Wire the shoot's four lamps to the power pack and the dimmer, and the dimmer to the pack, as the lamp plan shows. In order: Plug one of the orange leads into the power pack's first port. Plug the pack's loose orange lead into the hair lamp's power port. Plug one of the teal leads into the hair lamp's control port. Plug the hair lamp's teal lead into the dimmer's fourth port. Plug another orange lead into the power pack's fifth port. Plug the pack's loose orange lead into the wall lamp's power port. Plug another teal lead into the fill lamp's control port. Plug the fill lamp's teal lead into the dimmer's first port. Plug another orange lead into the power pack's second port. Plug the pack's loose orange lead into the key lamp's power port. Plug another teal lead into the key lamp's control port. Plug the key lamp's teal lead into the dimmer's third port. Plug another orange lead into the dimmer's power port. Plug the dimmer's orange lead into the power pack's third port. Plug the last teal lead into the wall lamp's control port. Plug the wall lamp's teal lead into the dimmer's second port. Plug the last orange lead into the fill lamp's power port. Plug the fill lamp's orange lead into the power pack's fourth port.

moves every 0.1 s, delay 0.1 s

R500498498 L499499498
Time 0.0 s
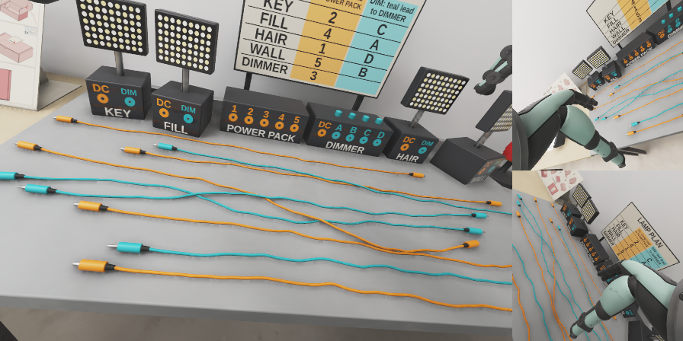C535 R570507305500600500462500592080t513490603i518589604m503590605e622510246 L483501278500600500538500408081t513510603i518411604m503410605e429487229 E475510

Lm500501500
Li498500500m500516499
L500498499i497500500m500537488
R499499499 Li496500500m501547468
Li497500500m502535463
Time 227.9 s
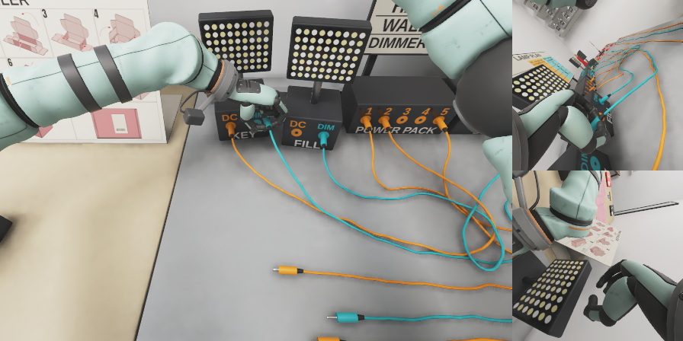C552 R491534364508582557401501513008t515525590i515554591m505537562e558530293 L507581337525597503404526487000t517470589i516452591m506462552e415544290 E500534

hold
hold
R501499499
hold
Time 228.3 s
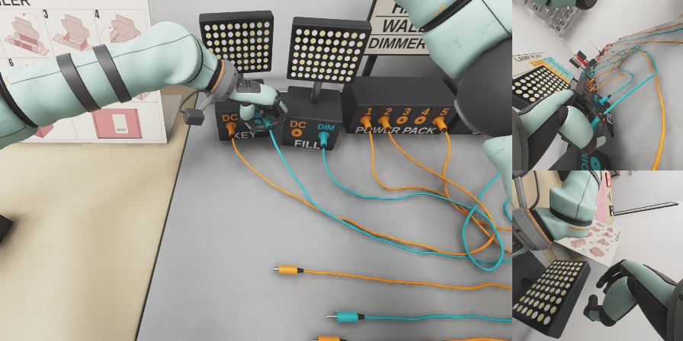C552 R491533364508582557401501513008t515525590i515554591m505537562e558530294 L507581337526597504404526487000t517470589i516452591m506462552e415544291 E500534

R501502499 L499503499500501500500
R502507500 L496510500501502500500
R502511501500500501500 L494516501501503500500
R501513500 L494519501501504500500
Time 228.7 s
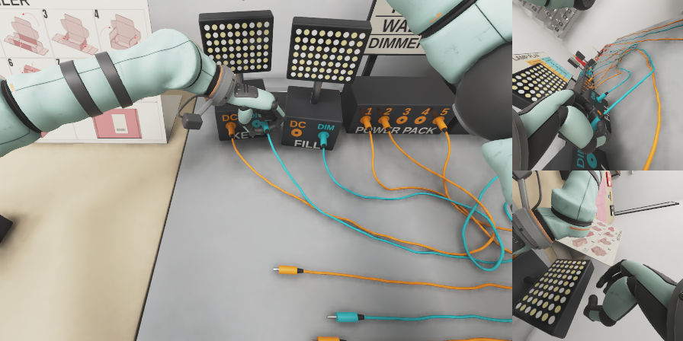C552 R492536365508582557401500513008t515525590i515554591m505537562e559531294 L505584338526597504404526489000t517470589i516452591m506462552e415546290 E500534

R501512499 L495517501502503500500
R501508499 L495512502502502501500
R501505498 L496506504
R501505498 L498502505500501500500
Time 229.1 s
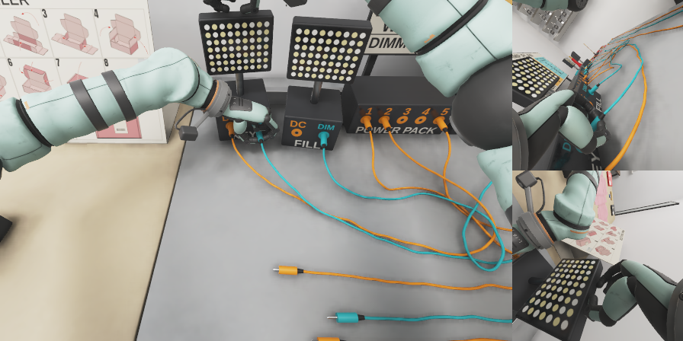C552 R492541365507582557401500513008t514525590i515554591m505537562e560535295 L503591339525597505404526494000t517470589i516452591m506462552e414552290 E500534

R500506499 L499500504
Rt501499501 L500500502
hold
R500505500499500499500t502499501i500500502
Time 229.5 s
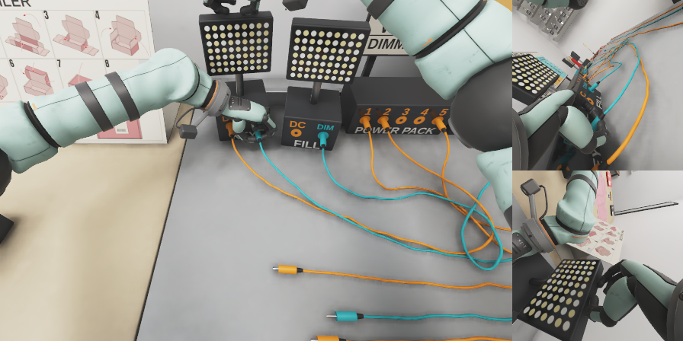C552 R492541365507582557401499513008t513525590i515554590m505537562e560536295 L502592341526597504404526494000t517470589i516452591m506462552e415554291 E500534

Lt501482489
Rt503499502
Ri500500503
hold
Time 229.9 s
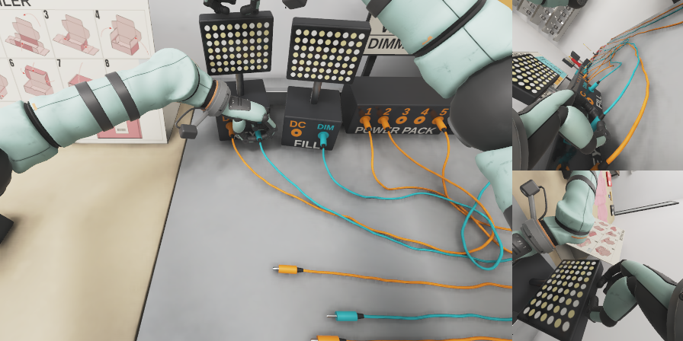C552 R492541365507582557401499513008t513525590i515554591m505537562e560535295 L503592341526597504404526494000t517470589i516452591m506462552e416554291 E500534

R501506500i500501503 L500498501
Rt504499501
L501498500
hold
Rt504499501
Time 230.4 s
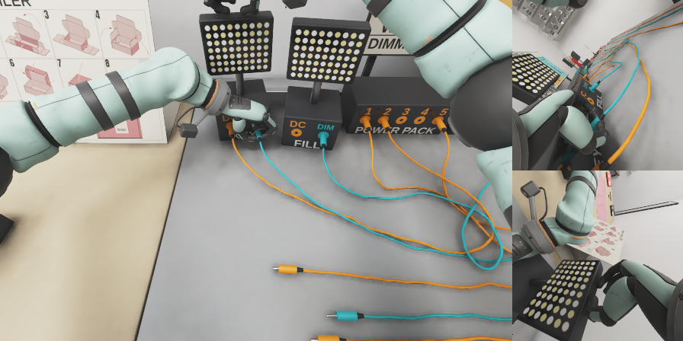C552 R492541365507582557401499513008t514525590i515554591m505537562e560535295 L503592342526597504404526494000t517470589i516452591m506462552e416554291 E500534

Ri499502502
Rt504499501 L500499503
Rt505499501 L500499505500501500500
L500499505
L500499505501501500500
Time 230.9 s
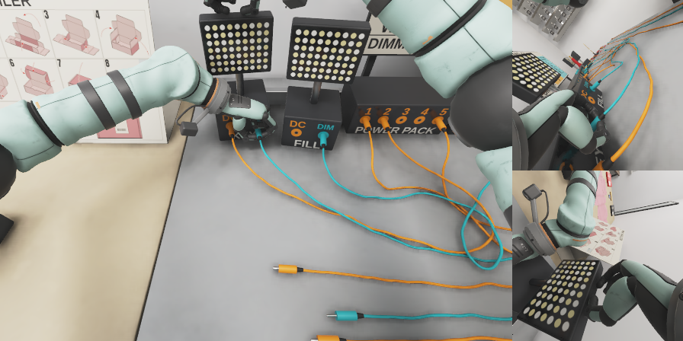C552 R492541365507582557401499513008t514525590i515554591m505537562e560535295 L503592343526597504404526495000t517470589i516452591m506462552e417554291 E500534

hold
Ri499502503
L499499501
Rt504498502
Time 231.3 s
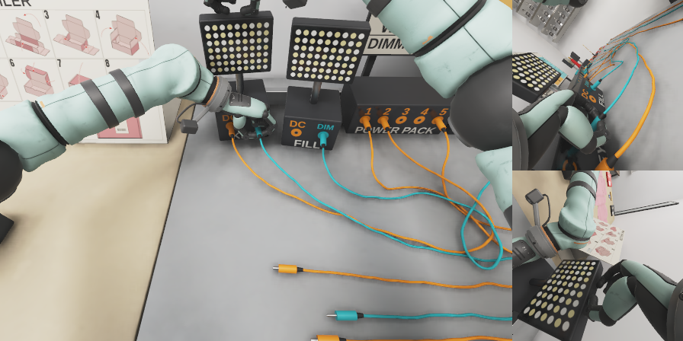C552 R492541365507582557401499513008t515525590i515554592m505537562e560535296 L503592344526597505403526496000t517470589i516452591m506462552e418554292 E500534

hold
L499499503
L498499506t500482490i504519485
Ri500503502 L498499507
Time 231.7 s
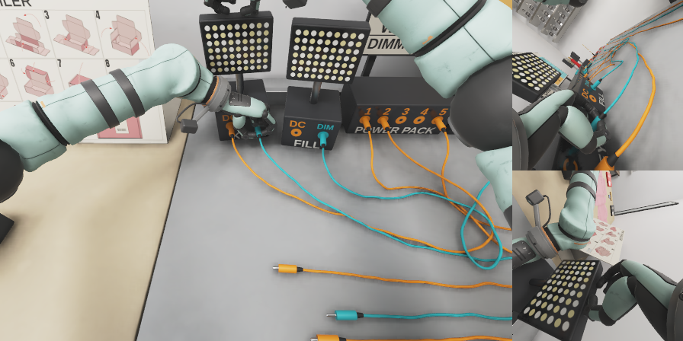C552 R492541365507582557401499513008t515525590i514554592m505537562e560535296 L502592345526597505403526496000t517470589i516452591m506462552e418555292 E500534

L498499507
L498499507500500501500
L498500508
Rt503497502i500502501 L497500510
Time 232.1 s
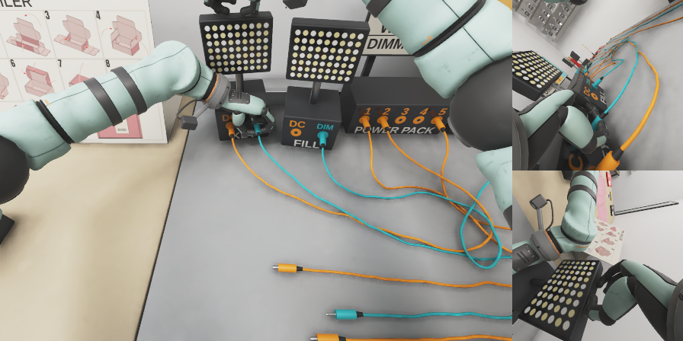C552 R492541365507582557401499513008t515525590i514555592m505537562e560536296 L502592347525597505403525497001t517470590i516452590m506462552e420555293 E500534

L497499508
Ri500501501 L497499507t500481487i503518487
Rt503496502
hold
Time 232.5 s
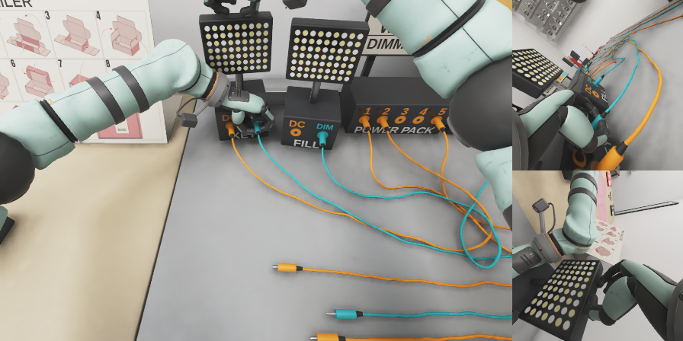C552 R492541366507582557401499513008t515525590i514555592m505537562e560536296 L502592348525597505403525497000t519470589i516452590m506462552e421555293 E500534

hold
R500501500t502494502i499503501 L499499501t499486492i502514492
R501496499500500500500t502493503i500504501 L500499498500500500500t499496498i500505498
R501496499 L500499498t500501500i500500499
R501497498t501496501i500500499 Lt500501500i500499500
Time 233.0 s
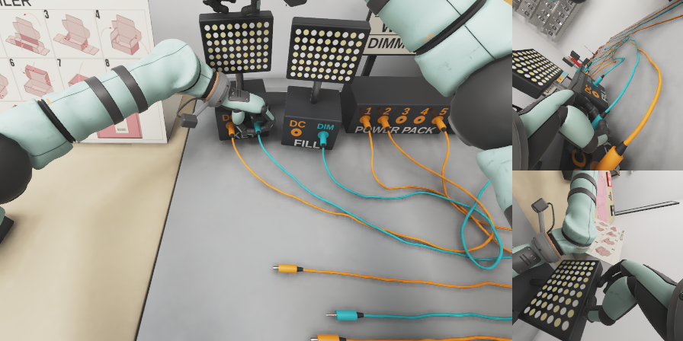C552 R492540365507582556401500513012t516522591i514557593m505537562e560535295 L502592347525597505403525497001t520470589i516452591m506462552e420555292 E500534

Rt500498500i500498499 Lt500502500i501499500
Rt499499500 Lt500502500i500499500
Rt498503499 Lt500503500i500498499
hold
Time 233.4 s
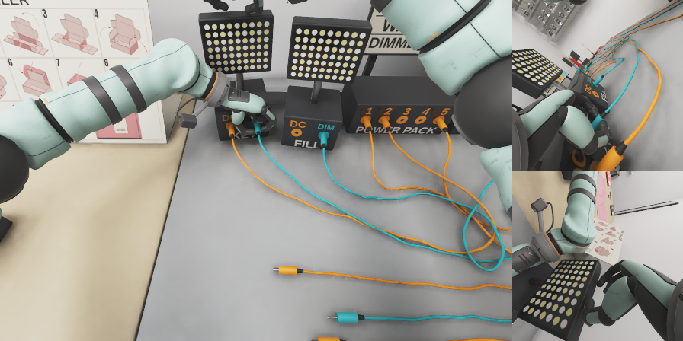C552 R492540364507582557401500513016t516518592i514557592m505537562e561534295 L502592346525597505403525497005t520473590i516450591m506462552e420554291 E500534

Rt499503499 Lt500501500i500498500
R501498498t499502499 L500498498t498500500m500501503
R502491494500501500500 L499494497t497500501i499498501m500501505
R505486489499504501500 L499489495t496501501e499492501
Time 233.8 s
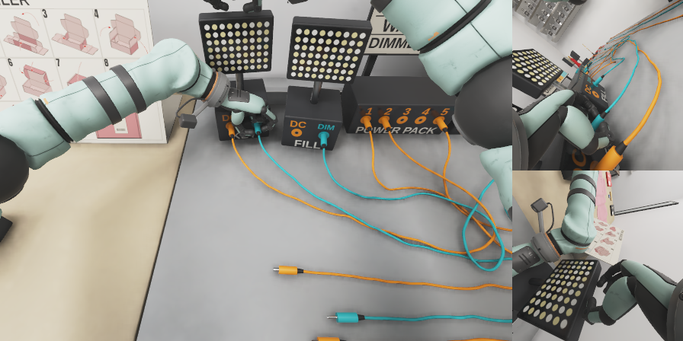C552 R492539364507582557401500513012t515522591i514557592m505537562e561534294 L502592346525597505403525497007t519475590i516448591m506462553e420554291 E500534

R515496481496511504500 L499484492m500500505
R525511474493518507500 L499482489m500500505
R531524470491523509500 L503482482t499500500
R534532468490526510500 L503481477501499501500t499500500
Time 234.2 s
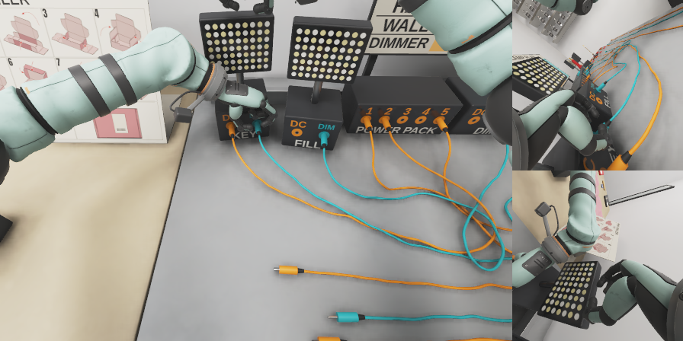C552 R498539356511585551404495529011t514522591i514557592m505537562e571535294 L501586344525597505403525497008t516475591i515446591m506463560e417550291 E500534

R535535467490527510500t500502499i500497499 L492480482507496505500m500500501
R535535467489527509500t500501500i500499500 L480481491513493508500
R534534467489528509500 L472485502515492510500
R534534467489528510500 L468489510516491511500
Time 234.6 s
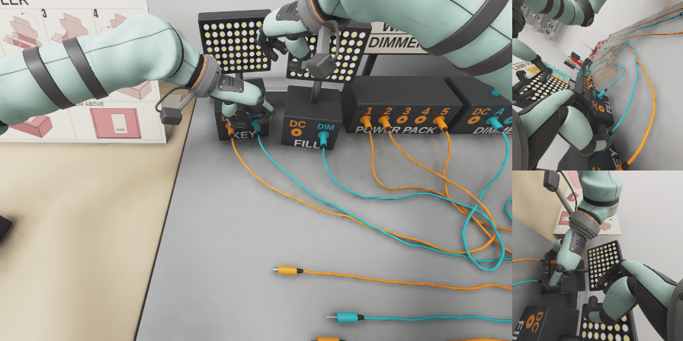C552 R513554342514593533425488565010t514523590i514555592m505537562e590540288 L497578337518597517402519493008t515476591i515446591m506463562e407540287 E500534

R535535468489527510500 L468492514517491511500
R535535468489527509500 L469492514517491511500
R534533468489527509500 L472492512515492510500e489487490
R531531469490525508500 L476494510512493508500
